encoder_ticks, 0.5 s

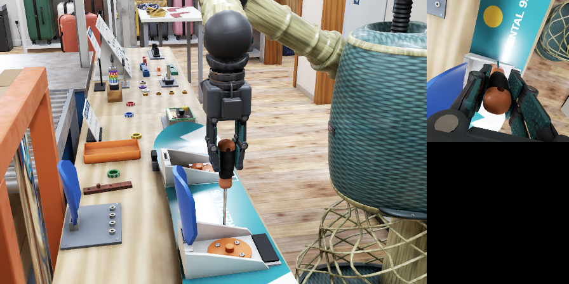R joints 120 -13 85 81 121 84 -9, 525 412 230, 0 0 -100, -99 -17 0, 31. Torso joints 454. Base. Camera 570 1203 600, -2 -92 -39, -100 2 0
3417,1898,3021,2964,3427,3008,1945,31,454,0,0,2048

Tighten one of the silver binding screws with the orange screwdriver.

3417,1898,3021,2964,3428,3008,1945,21,454,0,0,2048
